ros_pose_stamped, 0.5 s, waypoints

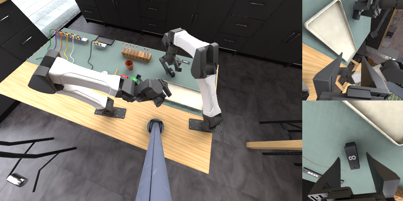R 425 -63 26, 0 0 -100, -55 83 0, 75. L 210 -8 141, 50 -65 -58, 34 -47 82, 56. Camera -101 9 622, 41 6 -91, 16 -99 0
right_pose: {position: {x: 0.4254, y: -0.0626, z: 0.0260}, orientation: {x: 0.287, y: -0.958, z: 0.002, w: 0.001}}
right_gripper: {position: 0.0750}
left_pose: {position: {x: 0.2099, y: -0.0076, z: 0.1412}, orientation: {x: 0.843, y: 0.281, z: 0.149, w: 0.434}}
left_gripper: {position: 0.0560}

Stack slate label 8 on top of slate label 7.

right_pose: {position: {x: 0.4255, y: -0.0624, z: 0.0241}, orientation: {x: 0.288, y: -0.958, z: 0.002, w: -0.001}}
right_gripper: {position: 0.0575}
left_pose: {position: {x: 0.2101, y: -0.0079, z: 0.1415}, orientation: {x: 0.843, y: 0.281, z: 0.149, w: 0.434}}
